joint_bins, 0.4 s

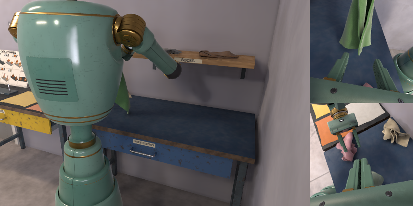R joints 45 31 -47 123 84 -92 31, 424 -30 1097, 30 60 -74, 89 -45 0, 3. L joints 53 34 -72 67 152 -83 -76, 439 96 946, -28 -84 -46, -95 31 1, 50. Torso joints 436. Base. Camera -892 -528 1390, 91 18 -36, 20 -98 2

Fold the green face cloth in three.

128 127 128 127 128 128 128 1 121 100 148 90 141 86 124 115 128 128 128 128
